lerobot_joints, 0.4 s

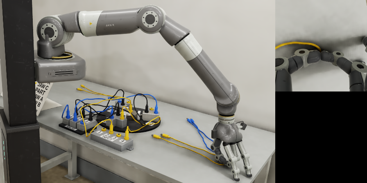R joints 39 74 -5 62 -7 44 37, 590 -480 9, 6 -10 -99, -4 -99 10, 0, tips 0 -12 159, 30 95 176, 0 6 162, -30 96 176. Torso joints 881. Base. Camera -276 -1301 636, 46 84 -30, 88 -47 6
{"j1.pos": 38.5, "j2.pos": 73.8, "j3.pos": -5.4, "j4.pos": 62.1, "j5.pos": -6.6, "j6.pos": 44.3, "j7.pos": 37.1, "grip.pos": 0, "thumb_x.pos": 0.0, "thumb_y.pos": -12.1, "thumb_z.pos": 158.8, "index_x.pos": 30.3, "index_y.pos": 94.6, "index_z.pos": 176.1, "middle_x.pos": 0.0, "middle_y.pos": 6.5, "middle_z.pos": 161.5, "ring_x.pos": -30.3, "ring_y.pos": 95.6, "ring_z.pos": 175.5, "t1.pos": 880.6, "forward.pos": 0.0, "left.pos": 0.0, "turn_left.pos": 0.0}

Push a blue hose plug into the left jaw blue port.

{"j1.pos": 39.6, "j2.pos": 74.3, "j3.pos": -4.3, "j4.pos": 61.3, "j5.pos": -6.4, "j6.pos": 45.2, "j7.pos": 35.6, "grip.pos": 16, "thumb_x.pos": 0.0, "thumb_y.pos": -26.0, "thumb_z.pos": 158.0, "index_x.pos": 30.3, "index_y.pos": 121.0, "index_z.pos": 159.3, "middle_x.pos": 0.0, "middle_y.pos": 23.4, "middle_z.pos": 159.7, "ring_x.pos": -30.3, "ring_y.pos": 118.2, "ring_z.pos": 162.9, "t1.pos": 880.5, "forward.pos": 0.0, "left.pos": 0.0, "turn_left.pos": 0.0}
